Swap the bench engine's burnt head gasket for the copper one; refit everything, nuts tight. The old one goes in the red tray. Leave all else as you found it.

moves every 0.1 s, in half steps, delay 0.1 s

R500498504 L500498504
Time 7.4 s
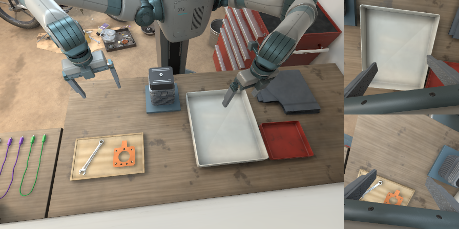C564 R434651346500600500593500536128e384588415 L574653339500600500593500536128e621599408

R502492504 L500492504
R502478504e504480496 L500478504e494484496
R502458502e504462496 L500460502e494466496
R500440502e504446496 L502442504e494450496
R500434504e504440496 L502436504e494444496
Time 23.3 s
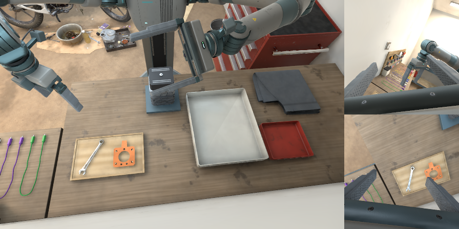C564 R410635324500600500591500459128e361579393 L484584320409497458465447578128e612589404

L542578605405552441500
R502498502 L550588607415554440500e526504524
L560594604425554439500e524500524
L572600597433554439500e522498524
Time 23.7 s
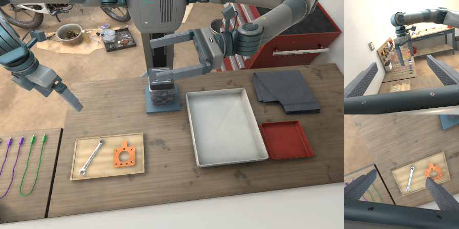C564 R410635324500600500591500459128e361579393 L492596338402514484487517598128e618590408

L585600586441552436500e518494523
L598600573449550436500e516492521
L609596560457546435500e511490519
L618590547463540435500e511492517
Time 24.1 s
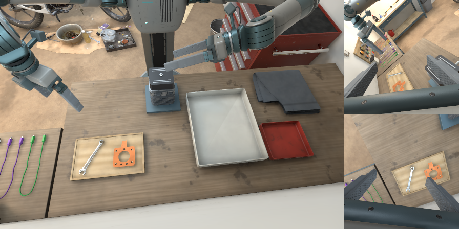C564 R410635324500600500591500459128e361579393 L504613352410544502526548584128e623590413

L625580537469536436500e509490517
L631568528473532438500e509490515
L634558520477528440500e507488515
L635548512480522441500e507490514
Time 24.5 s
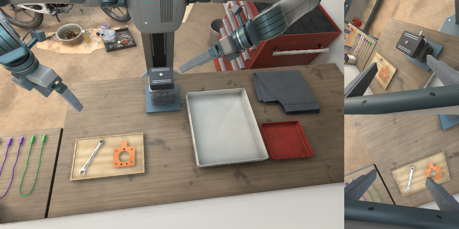C564 R410635324500600500591500459128e361579393 L524627359432573507559548565128e625589417

L633538508484518443500e505492512
L629526504486516447500e505492512
L621516505488512451500e505494510
L613508503491510455500e505494510
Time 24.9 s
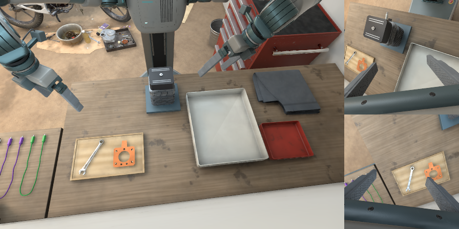C564 R410635324500600500591500459128e361579393 L543634360456590506577535553128e627588421

L602502502493508458500e503494508
L592498503493506462500e503494508
L582494502496504468500e502496506
L571494505496502472500e502498504
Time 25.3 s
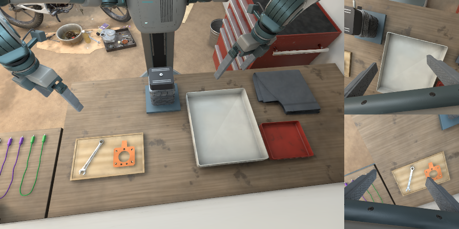C564 R410635324500600500591500459128e361579393 L564636360482598502587515546128e629587423

L558492504498500476500
L546494504499500482500
L534494503499500486500
L522496504
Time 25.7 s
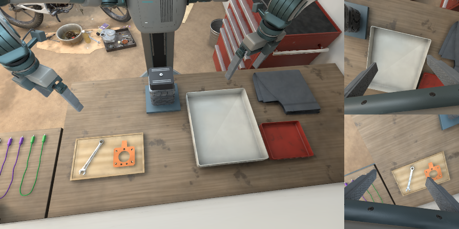C564 R410635324500600500591500459128e361579393 L574635360496600501589503545128e629586424

L512496503
hold
hold
hold
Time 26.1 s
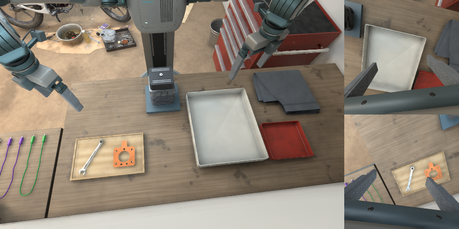C564 R410635324500600500591500459128e361579393 L577635360500600500589500545128e630586425

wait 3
L498496504
hold
hold
L500498504
hold
hold
R501512492
R502532480
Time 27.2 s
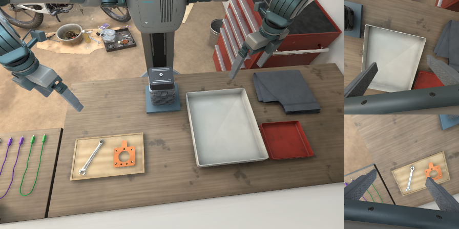C564 R410635324500600500591500459128e361579393 L577635361500600500589500545128e630586425

R505564456e527524464
R507590435500500500460e538534451
R510610419500500500460
R509620413500500500460
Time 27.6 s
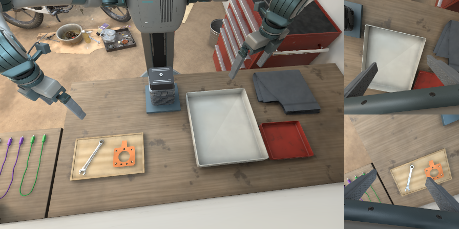C564 R411641320500600500591500459128e364582389 L577635361500600500589500545128e630586425

R509624411498500500460
R509626411498500500460
R509624411498500500474
R510618415
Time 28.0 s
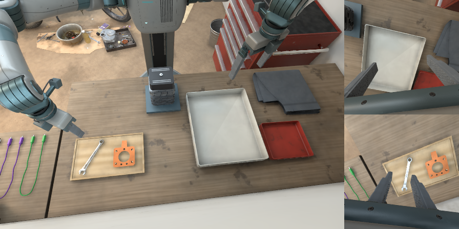C564 R412660305500600501591500459048e372592379 L577635361500600500589500545128e630586425

R509596431
R506570449
R504540472
hold
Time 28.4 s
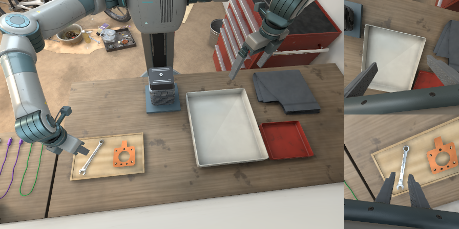C564 R414680291500600501591500459033e383603370 L577635361500600500589500545128e630586425

hold
hold
hold
hold
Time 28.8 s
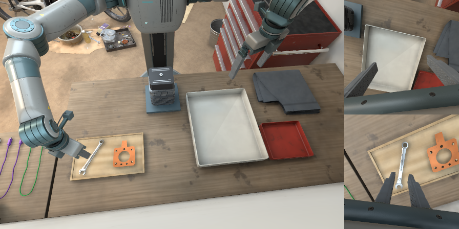C564 R414682289500600500591500459033e384605369 L577635361499600500589500545128e630586425

R500498502
hold
R498498502
hold
R498498502
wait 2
R498514502
R498532502e510514495
R498564502
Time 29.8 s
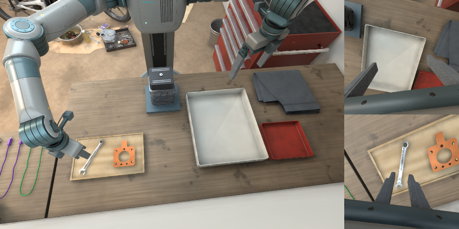C564 R414683289500600500591500459033e384605369 L577635361499600500589500545128e630586425

R498586502 L498498502
R496594504498502500500
R496586504
R496560502
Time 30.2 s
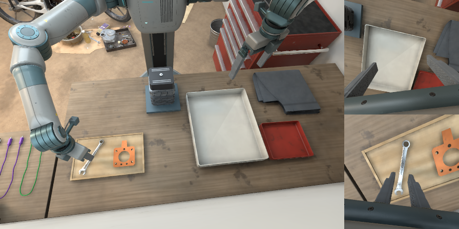C564 R414695289500600500591500459033e385610368 L577635361499600500589500545128e630586425

R498538502
R500516502500500500500
hold
hold
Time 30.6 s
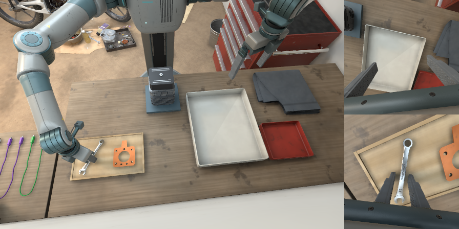C564 R413703289500600500591500458033e385615368 L577635361500600500589500545128e630586425

hold
hold
R500498504500500500467
hold
hold
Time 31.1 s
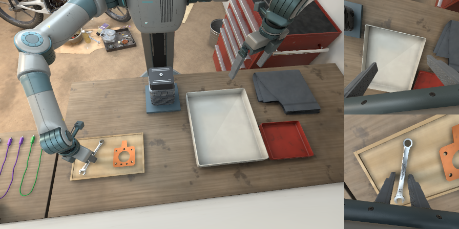C564 R413703289500600500591500458033e385615367 L577635361499600500589500545128e630586425

R500498502
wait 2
R502486504
R507470510
R524444526500506500500
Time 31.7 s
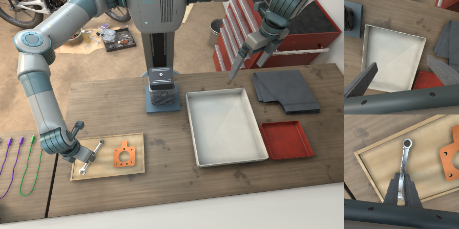C564 R414703289500600500591500458013e385615367 L577635361500600500589500545128e630586425

R546422549500510500500
R572404571500516500500
R589396588500520500500e488418521
R600394599500522500500e496414520
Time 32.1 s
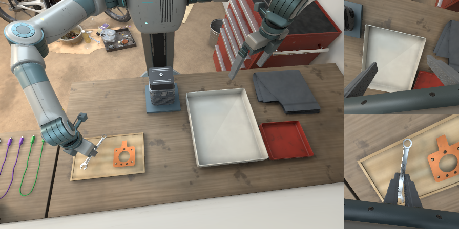C564 R420693295500600499589500454013e381607370 L577635361500600500589500545128e630586425

R604394602502522500500
R606394604502522500500
R606394604502524500500
R606394604502524500500
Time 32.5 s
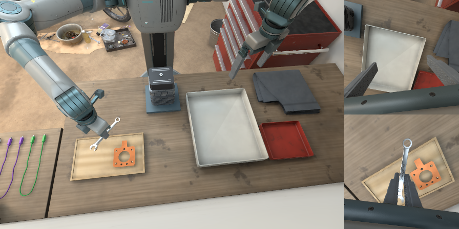C564 R436676310499600499583500444013e380593374 L577635361499600500589500545128e630586425

R604394604500524500500e539420515
R606398606500524500500e547420514
R608404606500524500500e555420516
R613420612502522500500e563428511
